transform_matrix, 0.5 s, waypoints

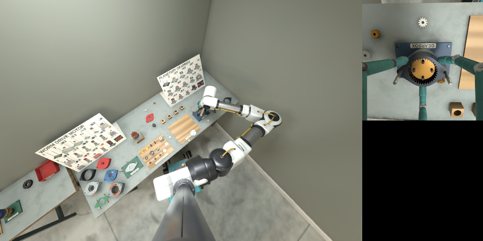R 451 -348 62, 4 -1 -100, 19 98 0, 65, tips 0 -38 199, 33 20 199, -35 21 199. Base. Camera 84 -29 1013, 34 -11 -93, -33 -94 0
matrix: -0.982 0.186 0.038 0.451 0.186 0.983 -0.008 -0.348 -0.039 -0.001 -0.999 0.062; gripper: 0.065; thumb: 0.000 -0.038 0.199; index: 0.033 0.020 0.199; middle: -0.035 0.021 0.199
base: 0.000 0.000 0.000

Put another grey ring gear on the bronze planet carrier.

matrix: -0.982 0.186 0.042 0.450 0.186 0.983 -0.005 -0.348 -0.042 0.003 -0.999 0.060; gripper: 0.077; thumb: 0.000 -0.046 0.199; index: 0.040 0.024 0.199; middle: -0.041 0.025 0.200
